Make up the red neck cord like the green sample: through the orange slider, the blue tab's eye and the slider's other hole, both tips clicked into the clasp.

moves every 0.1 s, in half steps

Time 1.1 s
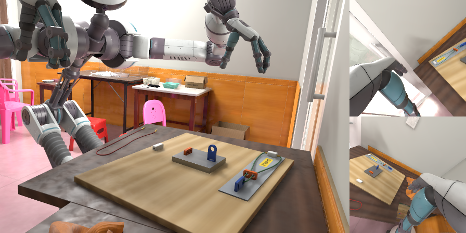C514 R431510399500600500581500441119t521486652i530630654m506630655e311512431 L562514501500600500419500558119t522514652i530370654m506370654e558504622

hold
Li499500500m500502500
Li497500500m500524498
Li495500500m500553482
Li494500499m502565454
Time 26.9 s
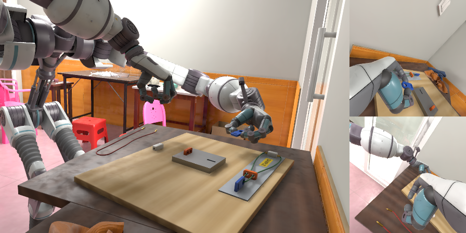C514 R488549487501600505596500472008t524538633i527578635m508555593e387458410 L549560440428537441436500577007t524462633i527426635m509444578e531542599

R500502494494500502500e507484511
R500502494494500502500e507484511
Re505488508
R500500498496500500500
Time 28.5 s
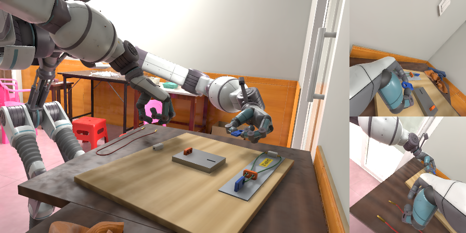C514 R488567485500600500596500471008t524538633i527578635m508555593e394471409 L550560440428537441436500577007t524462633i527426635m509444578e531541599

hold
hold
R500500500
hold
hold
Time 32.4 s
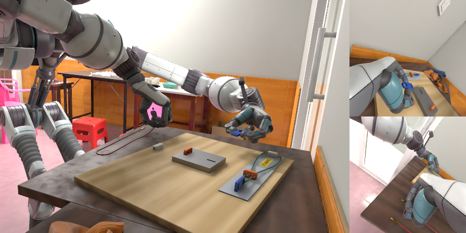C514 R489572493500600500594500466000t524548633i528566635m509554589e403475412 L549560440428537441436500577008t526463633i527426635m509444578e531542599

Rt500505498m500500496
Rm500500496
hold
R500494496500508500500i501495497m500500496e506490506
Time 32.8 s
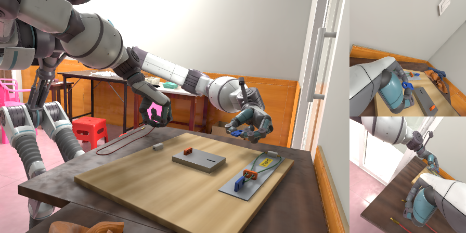C514 R489572493500600500594500466000t524548633i528566635m509554584e403475412 L549560440428537441436500577008t526463633i527426635m509444578e531542599

R503484490500520500500e509482511
R505474482500536500500m500501497e515478515 Lt500494498
R508468475500550500500
R513462463498558500500
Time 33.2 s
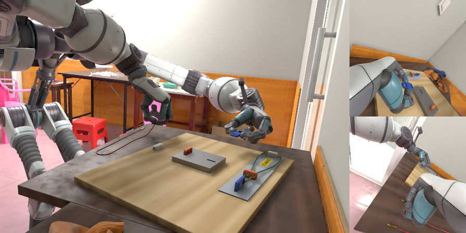C514 R490568489500600501584501446000t524548633i528566635m509555580e405472414 L549560440428537441436500577008t525463633i527426635m509444578e531542599

R511472457498562500500e528486522
R511484453498564500500e530490522
R514494449498564500500e529498518
R514502445498564502500e529510516
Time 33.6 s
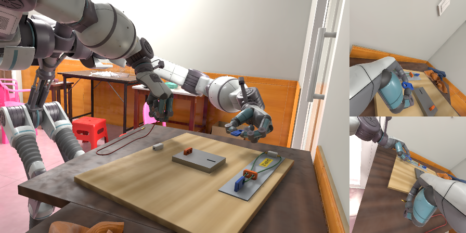C514 R492564481500600501558501418000t524548633i528566635m509555580e410470418 L549560440428537441436500577008t525463633i527426635m509444578e531542599

R516500443498564500500e527514514
R516500443498564500500e525512514
R516498445498562500500
R514504445498562502500e525514514
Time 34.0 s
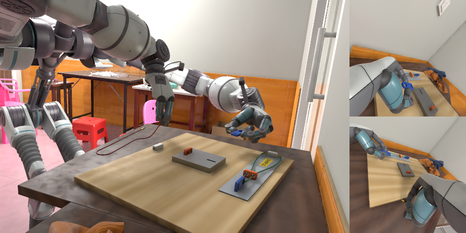C514 R495564469500600501512501401000t524548633i528566635m509555580e414473420 L549561440428537441436500577008t525463633i527426635m509444578e531542599

R516500443498564500500e524482524
R514500443498564500500e524484524
R514500445498562500500e523502518
R513504435498560498500e512520503
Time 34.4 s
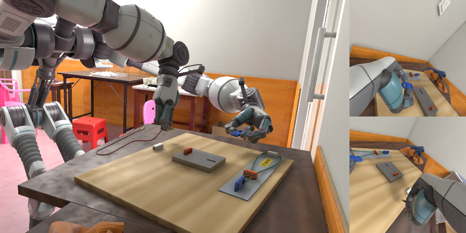C514 R498564457500600501468501405000t524548633i528566635m509555580e418472423 L549560440428537441436500577008t525463633i527426635m509444578e531542599

R514510417496556496500e502518496
R513512409494548494500e500494502
R514514417494538494500e500488504
R519510437496524496500e504496504
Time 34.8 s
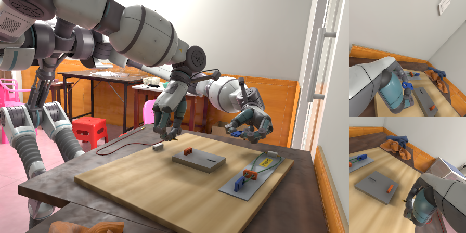C514 R501567440503600498437500422000t524548633i528566635m509555580e419473423 L549560439428537441436500577008t525463633i527426635m509444578e531542599

R521512453498512498500
R520510469
hold
hold
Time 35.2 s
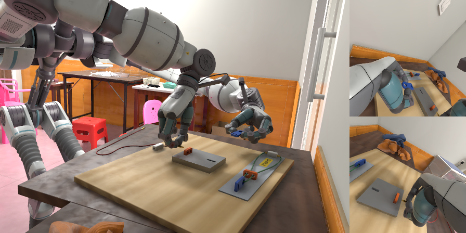C514 R504569433503600497433500426000t524548633i528566635m509555580e420475424 L550561440428537441436500577008t525463633i527426635m509444578e531541599

hold
hold
hold
hold
hold
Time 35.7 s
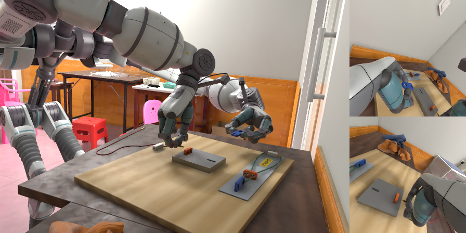C514 R504568433504600497433500426000t524548633i528566635m509555580e420475424 L549560440428537441436500577008t525463633i527426635m509444578e531541599

R500500500
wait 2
R508506499
R516512497
R514512499
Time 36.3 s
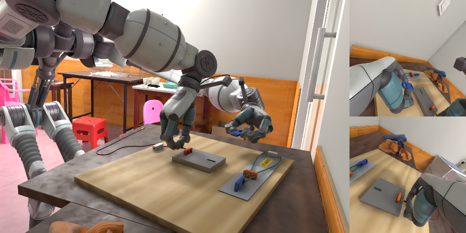C514 R506569433504600497433500426000t524548633i528566635m509555580e421476424 L549560440428537441436500577008t525463633i527426635m509444578e531541599

hold
hold
hold
hold
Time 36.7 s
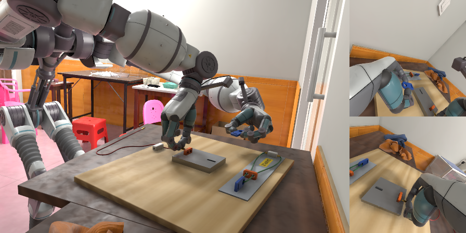C514 R506570433504600497433500426000t524548633i528566635m509555580e422477425 L549560440428537441436500577008t525463633i527426635m509444578e531541599

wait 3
R502500498
R504500496
R506500496
R506500494
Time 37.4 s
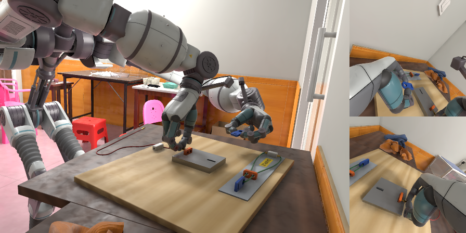C514 R507570432504600497433500426000t524548633i528566635m509555580e422477425 L549560440428537441436500577008t525463633i527426635m509444578e531541599

R508500495
R509500493
R508498495
hold
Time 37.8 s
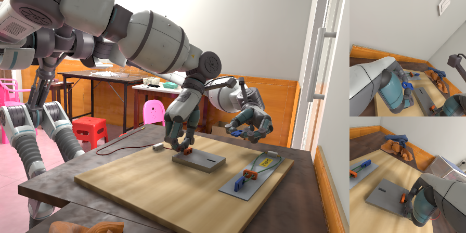C514 R509570431504600497433500426000t524548633i528566635m509555580e423477425 L549560440428537441436500577008t525463633i527426635m509444578e531541599

R502500498
Ri501494496m500501499
hold
hold
Rt500502499i500497498
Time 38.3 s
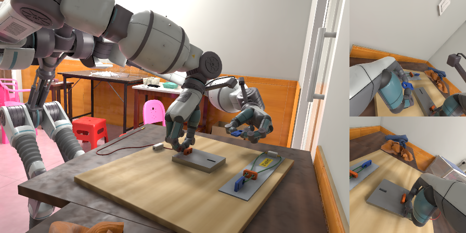C514 R509570431504600497433500426000t524548633i528566635m509556579e423478426 L549560440428537441436500577008t525463633i527426635m509444578e531541599

Rt500501500i500500501m500499501
Rt500499500i500501500
Rt500499500
Rt500498500i500502500
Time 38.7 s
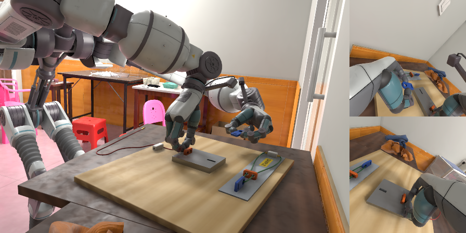C514 R509570431504600497433500426000t524547633i528567635m509555580e423478426 L549560440428537441436500577008t525463633i527426635m509444578e531541599

Rt500497500i499505500m500500503
Rt500494500i499508500m500500507
Rt500491500i499509500m500499509
Rt500493500i499507500m500499508
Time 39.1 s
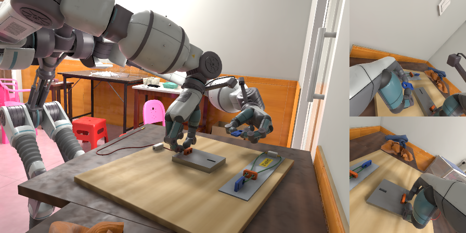C514 R509570431504600497433500426003t524541633i527575636m509555586e423478426 L549560440428537441436500577008t525463633i527426635m509444578e531541599

Rt500497500m500500506
hold
hold
R498500502502500502500
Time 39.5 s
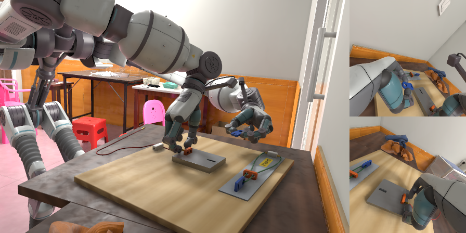C514 R509570431504600497433500426008t524538633i526579636m509554592e423478426 L549560440428537441436500577008t525463633i527426635m509444578e531541599

R491498507504500504500
R487500511
R485506511
R487508507m500500501e498494498
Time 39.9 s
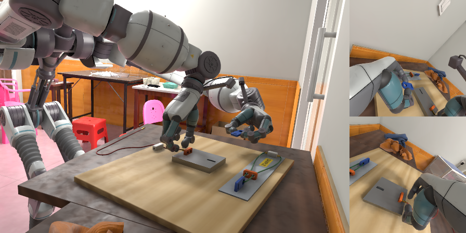C514 R507570433502600498433500426008t524538633i526579636m509554592e422478425 L549560440428537441436500577008t525463633i527426635m509444578e531541599

hold
hold
hold
hold
hold
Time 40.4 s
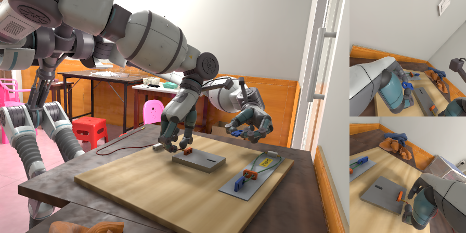C514 R506571433502600498433500426008t524538633i526579636m509554593e422477425 L549560440428537441436500577008t525463633i527426635m509444578e531542599

Rt500503500i500496500
R500500502t500505500i500495500
Ri501495500
Rt500503500i501495500
